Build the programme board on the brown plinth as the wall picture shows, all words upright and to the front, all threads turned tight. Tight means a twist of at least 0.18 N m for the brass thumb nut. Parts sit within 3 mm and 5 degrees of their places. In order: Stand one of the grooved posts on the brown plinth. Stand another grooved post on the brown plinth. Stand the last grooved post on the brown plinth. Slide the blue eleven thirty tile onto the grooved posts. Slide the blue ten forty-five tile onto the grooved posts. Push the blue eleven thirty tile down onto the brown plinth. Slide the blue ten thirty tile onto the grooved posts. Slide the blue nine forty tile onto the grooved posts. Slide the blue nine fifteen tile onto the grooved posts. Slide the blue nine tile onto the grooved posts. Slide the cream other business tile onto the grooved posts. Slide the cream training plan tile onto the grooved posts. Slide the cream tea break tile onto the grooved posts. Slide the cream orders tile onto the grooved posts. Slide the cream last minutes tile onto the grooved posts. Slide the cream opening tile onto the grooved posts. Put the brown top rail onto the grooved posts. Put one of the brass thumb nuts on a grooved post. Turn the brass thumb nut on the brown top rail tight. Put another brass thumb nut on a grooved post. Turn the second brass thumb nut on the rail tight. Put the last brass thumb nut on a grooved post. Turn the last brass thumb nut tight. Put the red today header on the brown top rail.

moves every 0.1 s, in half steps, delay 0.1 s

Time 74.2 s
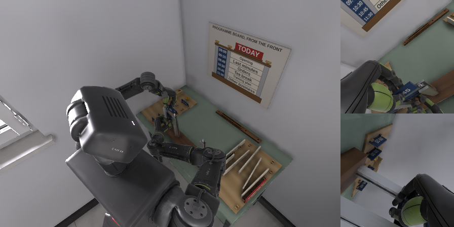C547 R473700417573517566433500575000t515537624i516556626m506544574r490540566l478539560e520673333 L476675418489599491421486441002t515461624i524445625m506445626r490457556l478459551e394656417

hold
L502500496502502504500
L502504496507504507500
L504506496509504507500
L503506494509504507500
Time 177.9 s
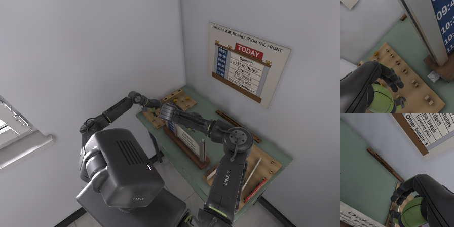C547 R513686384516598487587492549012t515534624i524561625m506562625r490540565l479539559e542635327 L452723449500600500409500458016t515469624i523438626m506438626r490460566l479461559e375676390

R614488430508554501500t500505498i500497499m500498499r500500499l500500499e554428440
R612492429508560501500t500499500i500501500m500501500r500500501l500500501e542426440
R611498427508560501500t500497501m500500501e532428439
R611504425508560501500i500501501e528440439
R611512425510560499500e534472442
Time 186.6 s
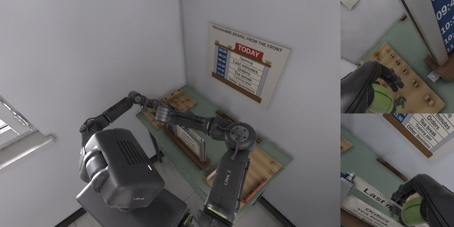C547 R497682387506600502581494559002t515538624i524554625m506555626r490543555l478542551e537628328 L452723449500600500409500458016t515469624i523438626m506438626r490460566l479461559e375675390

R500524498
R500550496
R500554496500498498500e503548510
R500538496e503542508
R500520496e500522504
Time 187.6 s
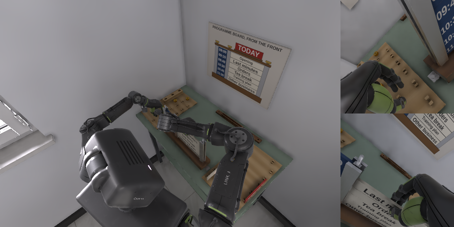C547 R497693387507600502580493559002t515538624i524554626m507555626r490543555l478542551e538636329 L452723449500600500409500458016t515469624i523438626m506438626r490460566l479461559e375675390

Rt500499500i500501500m500501500
Rt500497500i501503500m500503500
Rt500495500i501505500m500505500
Rt500494500i500507500m500507500r500498504l501498502
Rt500496500l500498505
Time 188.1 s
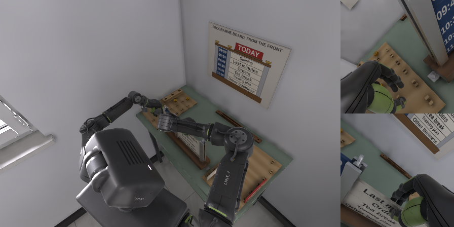C547 R497693387507600502580493559010t515534624i525558625m507559626r490543556l478542551e538636329 L452723449500600500409500458016t515469624i523438626m506438626r490460566l479461559e375675390

Rt500499500i499503500m500502500r500498507l500499504
R500494498r500500504l500499502
R500482498r500500502l501500502
R502466496r500500502
R509442489500496500500l500500502e509464487
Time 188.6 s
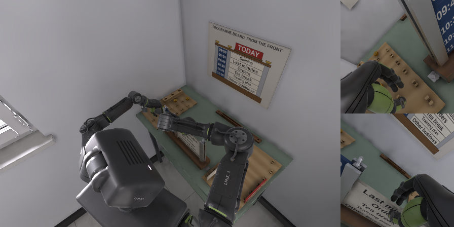C547 R497691387507600502580493559016t515531624i524563625m507562626r490541562l479539556e538635329 L452723449500600500409500458016t515469624i523438626m506438626r490460566l479461559e375675390

R520424478500490500500r500500502l500500502e521434470
R538416462500476500500r500500502e553430443
R557420446500460500500t500501500m500499500r500499502l501500502e584450417
R568432437502448500500t500506499i500497500m499497499r500499500l501500501e602476397
R572448433502442500500t500501500i500499500m500499500r500500501e605498381
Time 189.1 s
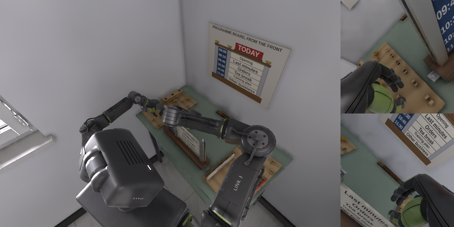C547 R507671378507600504565492576015t515532624i524563625m507562626r490540566l479539559e555621311 L452722449500600500409500458016t515469624i523438626m506438626r490460566l479461559e375675390

R574470432500442500500i500499500e598520372
R574492434500444502500
R567522441500444502500
R557550448500446500500
R546574459500444500500
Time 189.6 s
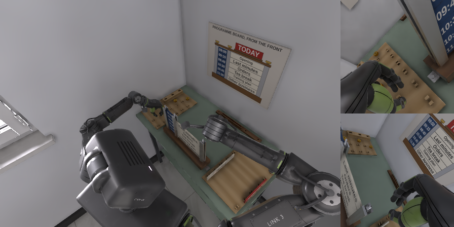C547 R526670362502600508516492598013t515533624i524561625m507561625r490541566l479539559e577633277 L452722449500600500409500458016t515469624i523438626m506438626r490460566l479461559e375676390

R537590468500440500500
R526602477502440502500e512562435
R519606484502440502500e504548459
R513608491500442500500e501550488
R509610493500446500500e500554500
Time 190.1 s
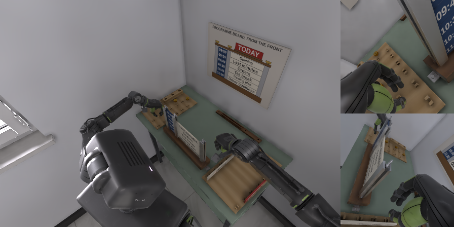C547 R533699355496600508458491590013t515533624i524561625m507561625r490541566l479539559e580649262 L452722449500600500409500458016t515469624i523438626m506438626r490460566l479461559e375675390

R506604495502460500500e497548510
R504590498502478500500
R500568496502490500500
R500544496
R500520498
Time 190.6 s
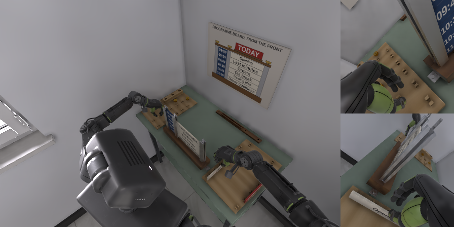C547 R534721355494599508441490580013t515533624i524561625m507561625r490541566l479539559e579660264 L452723449500600500409500458016t515469624i523438626m506438626r490460566l479461559e375675390

hold
hold
hold
hold
R498518498500498500500
R498536498
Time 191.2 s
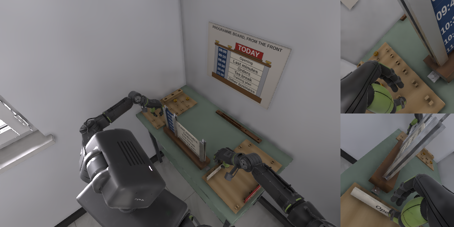C547 R534725355494600508440490579013t515533624i524561625m507561625r490541566l479539559e579661264 L452722449500600500409500458016t515469624i523438626m506438626r490460566l479461559e375675390

R498538498
R500528498
R500514496
R500504496
hold
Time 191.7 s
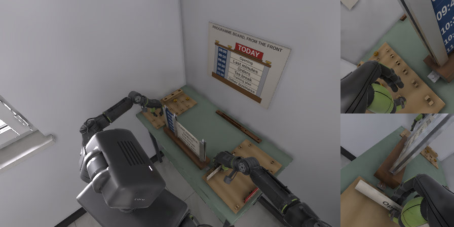C547 R534730355494599508440490579013t515533624i524561625m507561625r490541566l479539559e578664265 L452722449500600500409500458016t515469624i523438626m506438626r490460566l479461559e375675390

Rt500505500i500495500m500494500
hold
Rt500505500i500494500m500494500
Rt500505500i500494500m500494500
Rt500500499i500494500m500499500
Rt500504498i499498499m499497498r500500499
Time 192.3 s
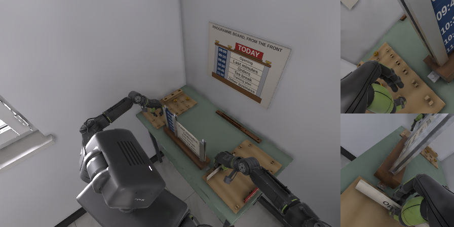C547 R534730355494599508440490579003t515537625i524555626m507554627r490541566l479539559e578664265 L452722449500600500409500458016t515469624i523438626m506438626r490460566l479461559e375675390

Rt501510497i499498498m499496497r500500498l500500499
R500498498t501515495i499497497m499495497r500500497l500500497
Rt502513496i499496498r500500497
Rt501512496i499494498m500494497r500500497l501500497
Rr500500497
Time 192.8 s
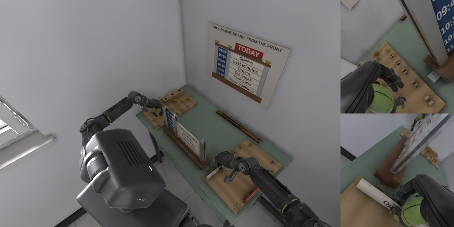C547 R534730355494599508440490579002t515538624i524555625m506554625r490540563l479539557e578664265 L452723449500600500409500458016t515469624i523438626m506438626r490460566l479461559e375675390

Rr500500497l501501498
Rr500500497l500500498
R500496498
R500482498r500501497l500500498
R500464498
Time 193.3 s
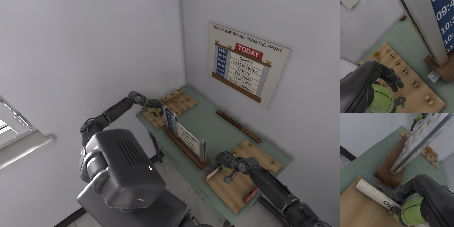C547 R534729355494599508440490579002t515538624i524555625m507554625r491540559l479540553e578663265 L452723449500600500409500458016t515469624i523438626m506438626r490460566l479461559e375675390

R500440498e506470495
R500420498500502500500r499501499l500501499e506462495
R498398500498508498500e506454495
R498384500498518498500e504450496
R496380500496534498500r500501499l500501499e504442500
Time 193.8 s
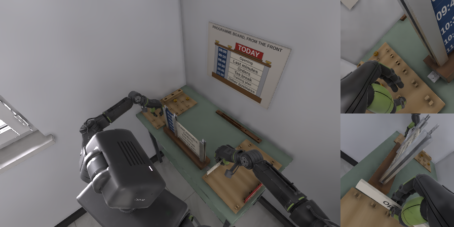C547 R534709355495600507443491582002t515538624i524555625m507554625r490542557l479541552e580653263 L452722449500600500409500458016t515469624i523438626m506438626r490460566l479461559e375675390

R492380505494550497500
R487384509492558497500
R483390514492560499500
R476394518492562501500e482422560
R467396527490562501500
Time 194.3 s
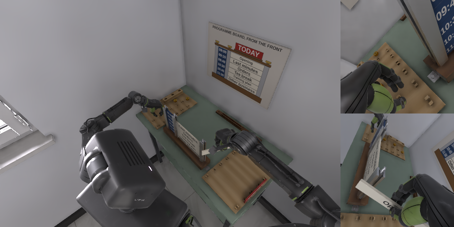C547 R531678358500600502488498599002t515538624i524555625m507554625r490543556l478542551e578634271 L452723449500600500409500458016t515469624i523438626m506438626r490460566l479461559e375675390

R454410539490562501500
R443426550492560501500
R432448561492560503500
R424466568492560505500e405438616
R423486572492560505500e392452611
